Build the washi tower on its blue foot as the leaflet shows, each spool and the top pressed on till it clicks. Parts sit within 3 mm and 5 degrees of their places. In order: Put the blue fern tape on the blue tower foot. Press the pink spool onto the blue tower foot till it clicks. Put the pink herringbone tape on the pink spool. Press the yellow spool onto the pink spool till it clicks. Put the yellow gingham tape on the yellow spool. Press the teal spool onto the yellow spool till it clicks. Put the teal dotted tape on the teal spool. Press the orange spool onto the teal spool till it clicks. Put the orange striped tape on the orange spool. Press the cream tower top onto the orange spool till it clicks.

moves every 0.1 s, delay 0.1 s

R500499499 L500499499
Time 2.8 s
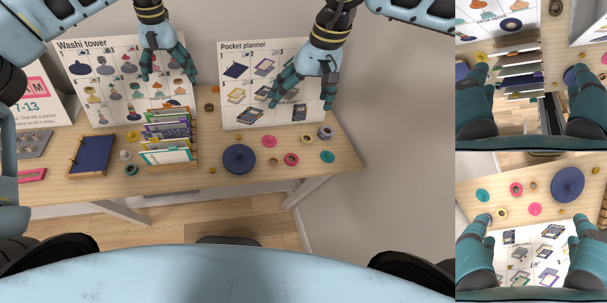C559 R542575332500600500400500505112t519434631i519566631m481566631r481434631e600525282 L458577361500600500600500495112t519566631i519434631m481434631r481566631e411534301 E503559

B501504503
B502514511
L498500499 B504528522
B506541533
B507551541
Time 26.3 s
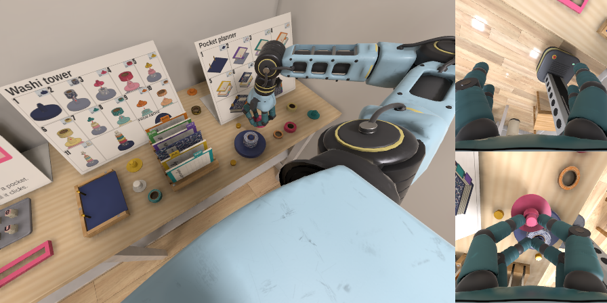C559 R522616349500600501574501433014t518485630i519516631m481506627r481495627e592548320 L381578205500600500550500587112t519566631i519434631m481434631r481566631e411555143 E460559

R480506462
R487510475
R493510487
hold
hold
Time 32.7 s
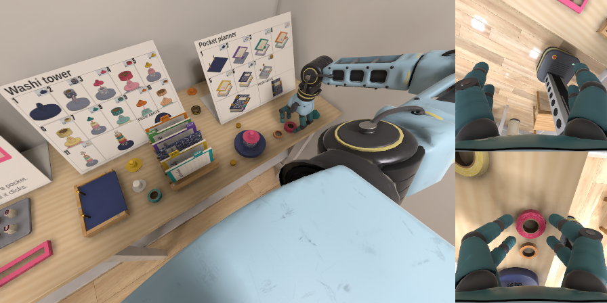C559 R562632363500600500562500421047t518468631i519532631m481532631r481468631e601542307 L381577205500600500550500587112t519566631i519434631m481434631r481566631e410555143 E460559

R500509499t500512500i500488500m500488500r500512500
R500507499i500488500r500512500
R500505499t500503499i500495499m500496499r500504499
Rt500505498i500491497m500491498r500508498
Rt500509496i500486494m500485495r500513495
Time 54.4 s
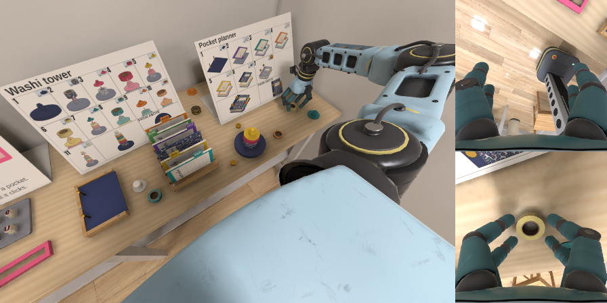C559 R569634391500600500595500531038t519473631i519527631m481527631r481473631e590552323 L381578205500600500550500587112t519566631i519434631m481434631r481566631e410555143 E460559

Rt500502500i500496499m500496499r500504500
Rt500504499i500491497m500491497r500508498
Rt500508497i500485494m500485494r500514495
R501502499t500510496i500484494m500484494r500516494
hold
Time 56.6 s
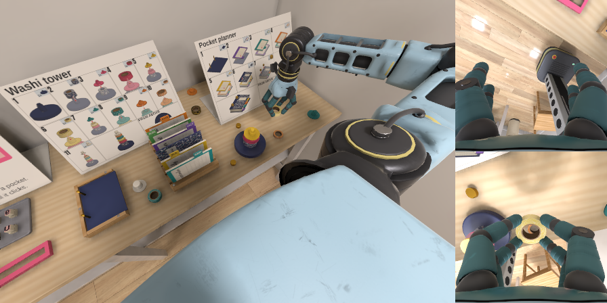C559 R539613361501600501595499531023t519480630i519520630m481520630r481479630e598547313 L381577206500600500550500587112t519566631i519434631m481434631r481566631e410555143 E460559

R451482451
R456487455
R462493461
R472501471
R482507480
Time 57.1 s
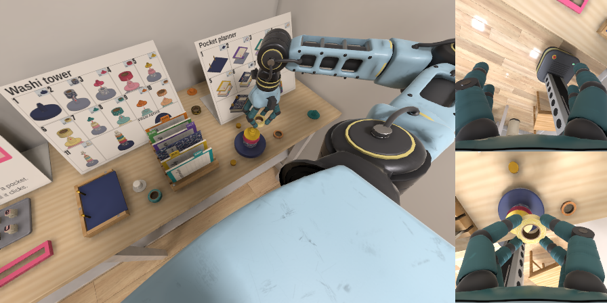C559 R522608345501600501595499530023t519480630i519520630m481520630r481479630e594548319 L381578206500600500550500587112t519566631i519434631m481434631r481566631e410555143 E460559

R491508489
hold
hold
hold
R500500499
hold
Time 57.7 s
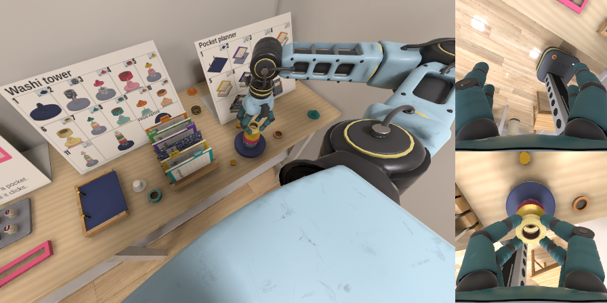C559 R520610342500600500595500531023t519480630i519520630m481520630r481479630e593549320 L381578206500600500550500587112t519566631i519434631m481434631r481566631e410555143 E460559

hold
R500502499500500501500
R500504499
R501506499
R501507500
R501507500
R501508499
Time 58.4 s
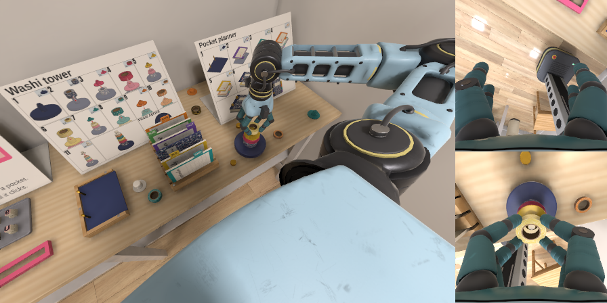C559 R520612342500600500595500531023t519480630i519520630m481520630r481479630e593549320 L381578206500600500550500587112t519566631i519434631m481434631r481566631e410555143 E460559

R501508499
R501508499
R500507500
R500507500t500508497i500486496m500486496r500516494
R500507499
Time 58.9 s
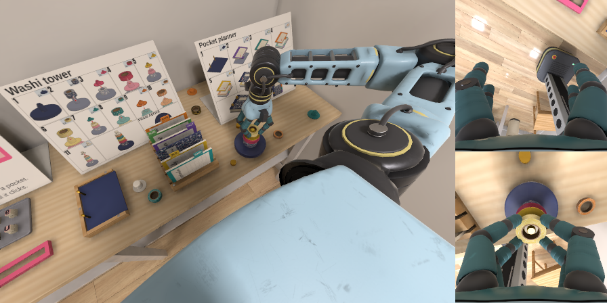C559 R520615342500600500595500531023t519480630i519520630m481520630r481479630e592549320 L381578206500600500550500587112t519566631i519434631m481434631r481566631e410555143 E460559

R501507499
hold
R501498500
hold
hold
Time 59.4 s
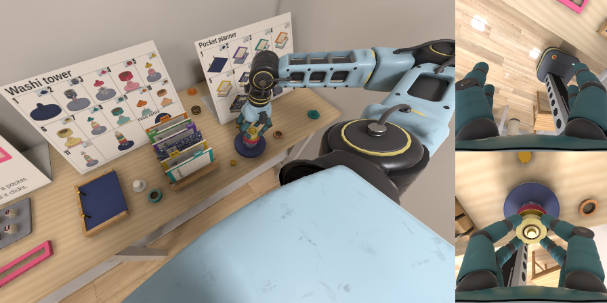C559 R520617342500600500595500531023t519481630i519520631m481520631r481480630e592549321 L381578206500600500550500587112t519566631i519434631m481434631r481566631e410555143 E460559

hold
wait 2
R500500499
R500503499
R501505499
R501506499
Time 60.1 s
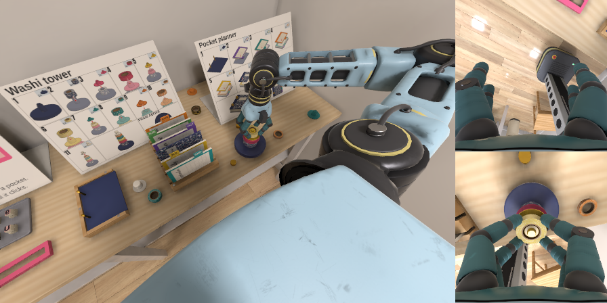C559 R520617342500600500595500531023t519481630i519520631m481520631r481480630e592549321 L381578206500600500550500587112t519566631i519434631m481434631r481566631e410555143 E460559

hold
hold
hold
R501500500
hold
hold
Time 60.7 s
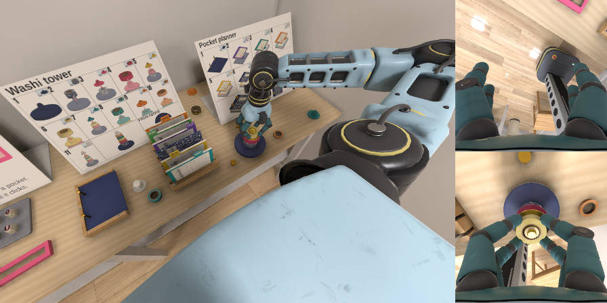C559 R520617342500600500595500531023t519481630i519520631m481520631r481480630e592549321 L381578206500600500550500587112t519566631i519434631m481434631r481566631e411555143 E460559

hold
R501500500
hold
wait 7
R501502499t500504499i500491497m500491497r500509497
R501503499t500501500i500498500m500498500r500502500
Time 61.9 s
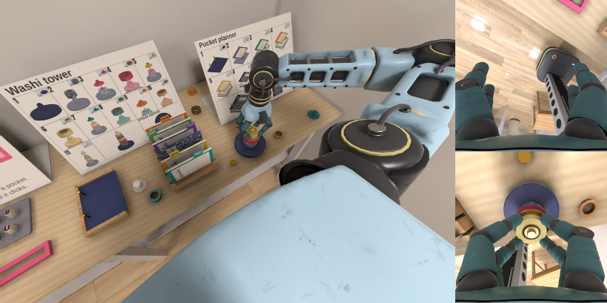C559 R520617343500600500595500531023t519481630i519520631m481520631r481480630e592549321 L381578206500600500550500587112t519566631i519434631m481434631r481566631e410555143 E460559

Rt500498500i500502500m500502500r500498500
Rt500497500i500504500m500504500r500497500
Rt500493500i500508500m500509500r500493500
R500500499t499491500i500509500m500509500r500492500
R500495499t499493501i500506500m500506500
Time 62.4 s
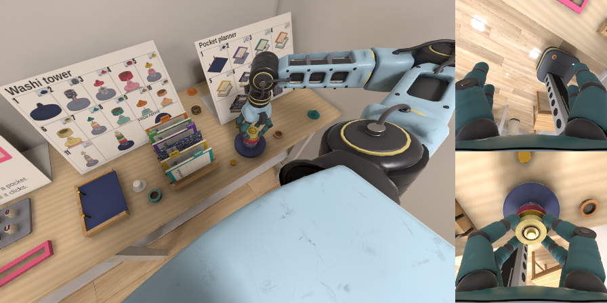C559 R520618342500600500595500531034t519475630i519526631m481526631r481475631e592549321 L381578205500600500550500587112t519566631i519434631m481434631r481566631e410555143 E460559

R501489500r500497501
R504478501t500499501
R510469504
R526469512
R544476520t500504500i500496500m500496500r500504500
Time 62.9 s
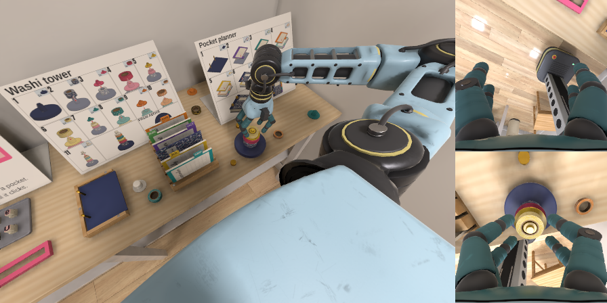C559 R521611343500600500595500530044t518470631i519530631m481530631r481470631e594548318 L381578205500600500550500587112t519566631i519434631m481434631r481566631e411555143 E460559

R559491526t500504499i500495499m500495499r500506499
R566503530t500504500i500496500m500496500r500504500
R569512531t500504499i500494499m500495499r500506499e517491467
R569516532t500500501i500500501m500500501r500501500e513495473
R569518532500500499500t500499500r500499500
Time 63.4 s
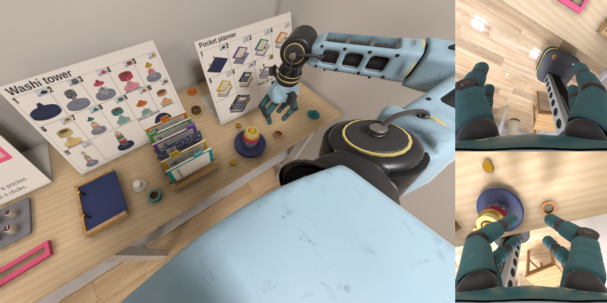C559 R543609354499600499595501531033t519475631i519524631m481525630r481476631e602543305 L381577206500600500550500587112t519566631i519434631m481434631r481566631e410556143 E460559

R570519531t500499500r500498500
R570520531
R570520531
R569521532e500504501
R568522531
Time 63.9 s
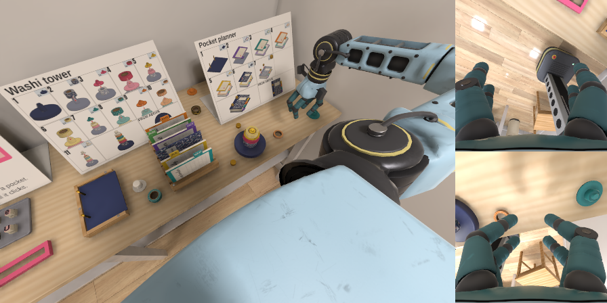C559 R570617366499600499595501531035t519474631i519526632m481526631r481474631e604542301 L381577206500600500550500587112t519566631i519434631m481434631r481566631e410555143 E460559

R561523528
R552524524
R537524517
R524522511
R512515506
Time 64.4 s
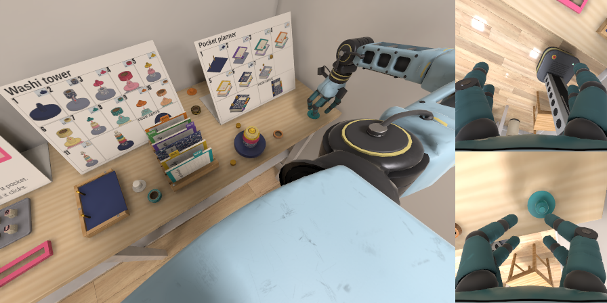C559 R591626376499600499595501531036t519474631i519526632m481526632r481474631e602545306 L381577205500600500550500587112t519566631i519434631m481434631r481566631e410555143 E460559

hold
hold
hold
R500500499
hold
R500501499
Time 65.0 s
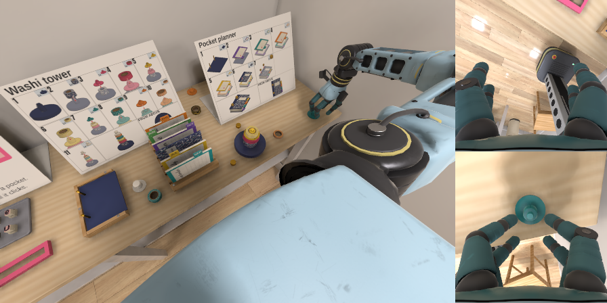C559 R593629377500600499595500531036t519474631i519526632m481526632r481474631e601545307 L381577205500600500550500587112t519566631i519434631m481434631r481566631e410555143 E460559

R500506498
R499512498501500500500
R499514498
R499513499t500505500i500493499m500493499r500506500
R499510499t500512500i500487499m500487499r500512500
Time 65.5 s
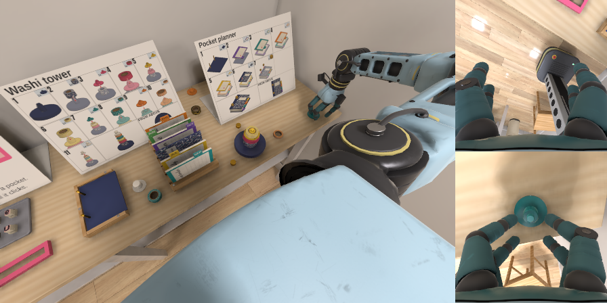C559 R593633377500600500595500531034t519475631i519525631m481525631r481475631e601546308 L381577205500600500550500587112t519566631i519434631m481434631r481566631e410555143 E460559

R500507499
R500504499t500501499i500497499m500497499r500503499
Rt500505498i500490497m500490497r500509497
Rt500511495i500481492m500483492r500517492
Rt500516494i500477490m500478490r500522490
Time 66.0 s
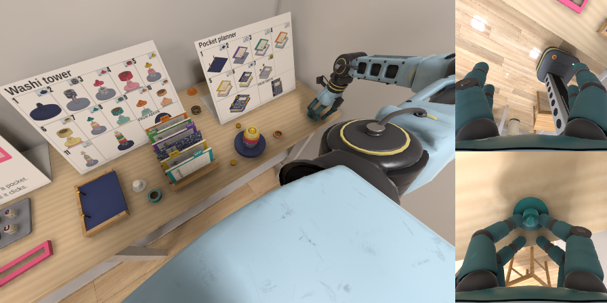C559 R593635377500600500595500531016t519483630i519516630m481510628r481490629e600546308 L381577206500600500550500587112t519566631i519434631m481434631r481566631e410555143 E460559

Rm500484492r500516492
Rt500515494i500477489
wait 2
R499491499
R496482497499499500500
R486472492499498500500
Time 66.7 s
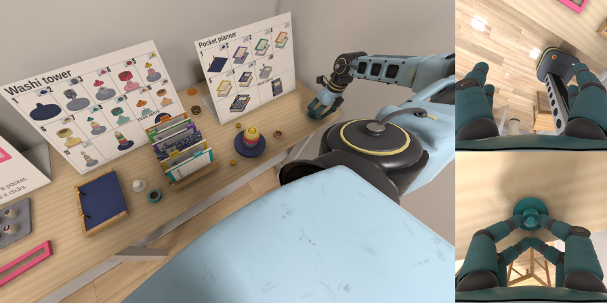C559 R592633376500600500595500531015t519484630i519515630m481505627r481494627e601545307 L381577205500600500550500587112t519566631i519434631m481434631r481566631e410555143 E460559

R474466486e508494483
R461466478500497500500
R451469473500496500500
R445474469500496500500
R441478467499496500500
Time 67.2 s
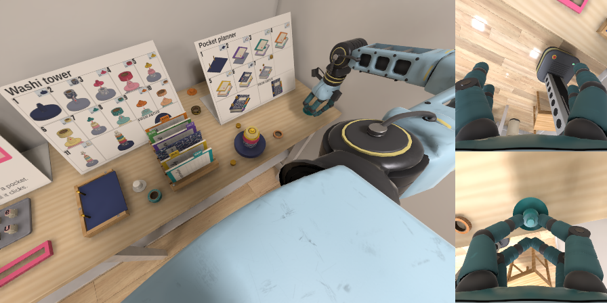C559 R578621369500600500594500535015t519484630i519515630m481505627r481494627e604542301 L381578206500600500550500587112t519566631i519434631m481434631r481566631e410555143 E460559

R440481466499496500500e503498493
R439482465499496500500
R439482465499495501500
R439482465499495501500
R439482465499496501500
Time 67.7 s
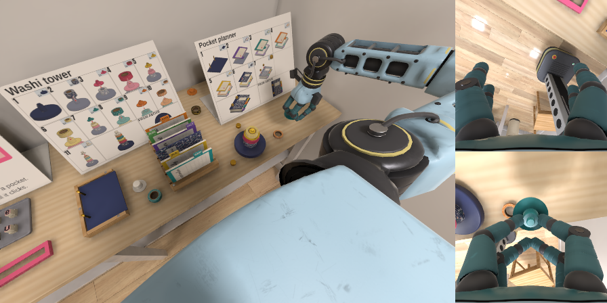C559 R555614356501600500592499540015t519484630i519515630m481505627r481494627e604542300 L381578206500600500550500587112t519566631i519434631m481434631r481566631e410555143 E460559

R439482466499496501500
R438483466499496501500
R439485466499496501500
R445490468500496501500
R453496473500497501500
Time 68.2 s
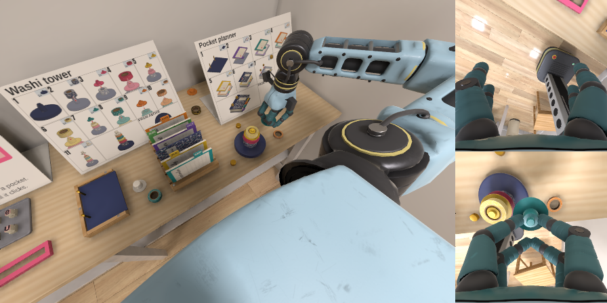C559 R532608343501600500589499545015t519484630i519515630m481505626r481494627e599544310 L381578206500600500550500587112t519566631i519434631m481434631r481566631e410555143 E460559

R466504480
R478509487499498501500
R489509492
hold
hold
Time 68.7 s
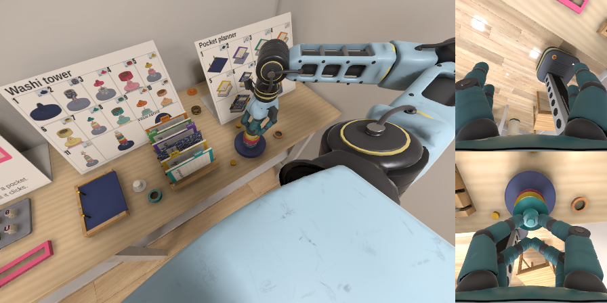C559 R522610338500600500588500547015t519484630i519515630m481505627r481494627e595547317 L381578205500600500550500587112t519566631i519434631m481434631r481566631e411555143 E460559

R500500499
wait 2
R501501500
R501502501501500500500
R501503501
R501504500
R501505500
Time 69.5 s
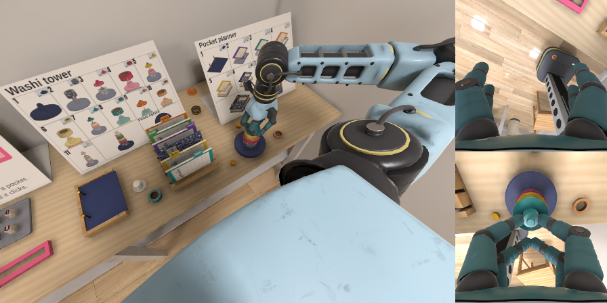C559 R522611338500600500588500547015t519484630i519515630m481505626r481494627e595547317 L381578206500600500550500587112t519566631i519434631m481434631r481566631e410555143 E460559

R501506500
hold
hold
R500501499
hold
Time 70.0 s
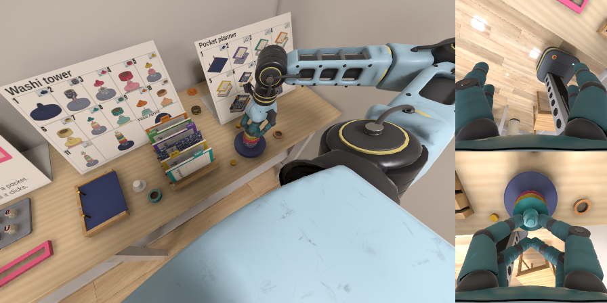C559 R522612338500600500588500547015t518484630i519515630m481505627r481494627e595547317 L381578206500600500550500587112t519566631i519434631m481434631r481566631e410555143 E460559

hold
hold
R501504500
R501507500
R501510500
R501512500
